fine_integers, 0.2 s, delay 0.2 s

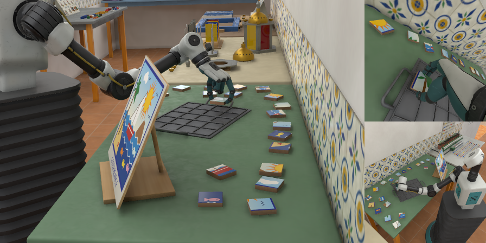R 612 -315 846, 1 0 -100, 40 -91 0, 51, tips 16 13 124, 24 79 125, 6 79 125, -10 43 56, -22 42 51. Base. Camera -533 -1689 1341, 55 78 -31, 81 -59 -4
61177,-31466,84587,-30724,-6479,-91,5133,1560,1268,12432,2415,7872,12534,638,7930,12496,-1000,4266,5556,-2205,4239,5075,0,0,0

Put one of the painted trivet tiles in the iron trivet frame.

61170,-31744,82711,-30826,-6220,11,3691,1692,2661,12246,2348,7115,12444,601,7287,12329,-1009,4300,5515,-2170,4238,5071,19,-6,1
